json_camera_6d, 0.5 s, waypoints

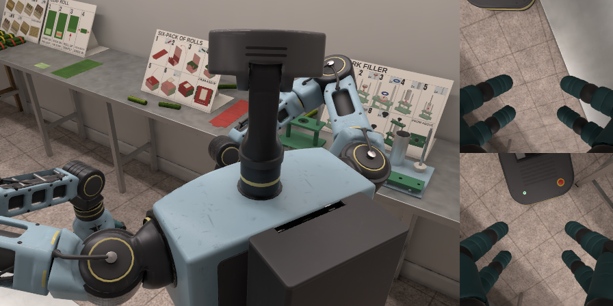R 4 205 1024, 6 94 34, -97 14 -20, 58, tips 19 -37 131, 19 38 131, -19 38 131, -19 -38 131. L -296 238 955, 0 84 55, -87 27 -41, 43, tips 19 29 114, 19 -29 115, -19 -29 115, -19 30 115. Base. Camera 1639, 0 -83 -55
{"right": {"position": [0.004, 0.205, 1.024], "rotation": [0.237, 0.316, -0.919, -0.970, 0.136, -0.204], "gripper": 0.058, "thumb": [0.019, -0.037, 0.131], "index": [0.019, 0.038, 0.131], "middle": [-0.019, 0.038, 0.131], "ring": [-0.019, -0.038, 0.131]}, "left": {"position": [-0.296, 0.238, 0.955], "rotation": [0.491, 0.477, -0.729, -0.871, 0.273, -0.408], "gripper": 0.043, "thumb": [0.019, 0.029, 0.114], "index": [0.019, -0.029, 0.115], "middle": [-0.019, -0.029, 0.115], "ring": [-0.019, 0.030, 0.115]}, "base": [0.000, 0.000, 0.000]}

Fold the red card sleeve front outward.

{"right": {"position": [0.006, 0.205, 1.025], "rotation": [0.238, 0.316, -0.918, -0.969, 0.135, -0.205], "gripper": 0.054, "thumb": [0.019, -0.035, 0.131], "index": [0.019, 0.036, 0.131], "middle": [-0.019, 0.036, 0.131], "ring": [-0.019, -0.036, 0.131]}, "left": {"position": [-0.296, 0.239, 0.955], "rotation": [0.491, 0.476, -0.729, -0.871, 0.273, -0.408], "gripper": 0.029, "thumb": [0.019, 0.023, 0.110], "index": [0.019, -0.021, 0.109], "middle": [-0.019, -0.021, 0.109], "ring": [-0.019, 0.020, 0.109]}, "base": [0.000, 0.000, 0.000]}
